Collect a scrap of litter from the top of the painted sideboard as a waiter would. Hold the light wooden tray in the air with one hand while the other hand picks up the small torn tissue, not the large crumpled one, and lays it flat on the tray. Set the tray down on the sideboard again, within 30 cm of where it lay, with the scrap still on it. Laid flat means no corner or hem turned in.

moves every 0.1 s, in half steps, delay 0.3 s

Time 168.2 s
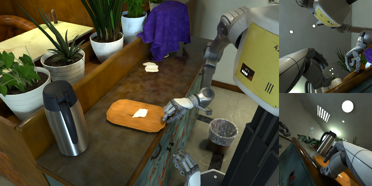C538 R531678432434571474434429474006t516535634i517567635m507547580r489543571e607639532 L537685383438489578483599500038t514476634i525422636m506423636r489422631e610656306

R552436541
R546440541
R538448536
R531460526 L502498498
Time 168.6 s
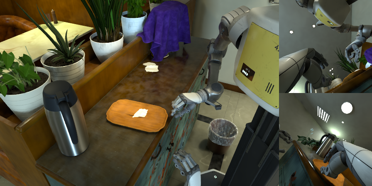C538 R543669436434571474434429474006t516535634i517567635m507547580r489543571e613629539 L538685383438489578483599500038t514476634i525422636m506423636r489422631e610656306

R521472517
R512484509
hold
hold
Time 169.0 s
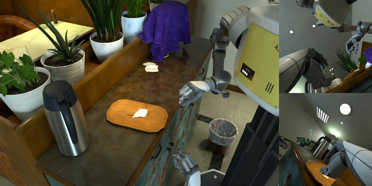C538 R550659443435571474434430474006t516535634i517567635m507547580r489543571e616619545 L538685383438489578483599500038t514476634i525422636m506423636r489422631e610656306

hold
hold
hold
hold
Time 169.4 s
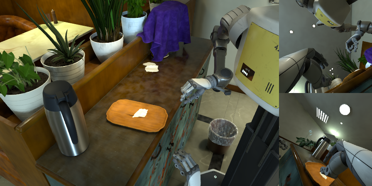C538 R550658443434571474434429474006t516535634i517567635m507547580r489543571e616618546 L538685383438489578483599500038t514476634i525422636m506423636r489422631e610656306

hold
hold
hold
hold
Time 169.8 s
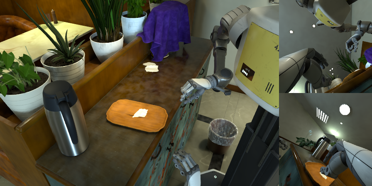C538 R550658443434571474434429474006t516535634i517567635m507547580r489543571e616618546 L538685383438489578483599500038t514476634i525422636m506423636r489422631e610656306

hold
hold
hold
hold
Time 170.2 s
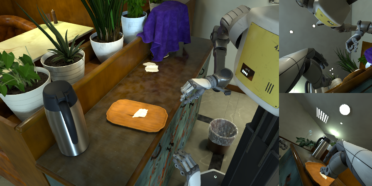C538 R550658443434571474434429474006t516535634i517567635m507547580r489543571e616618546 L538685383438489578483599500038t514476634i525422636m506423636r489422631e610656306

hold
hold
hold
hold
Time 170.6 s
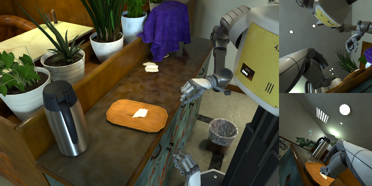C538 R550658443434571474434429474006t516535634i517567635m507547580r489543571e616618546 L538685383438489578483599500038t514476634i525422636m506423636r489422631e610656306

done
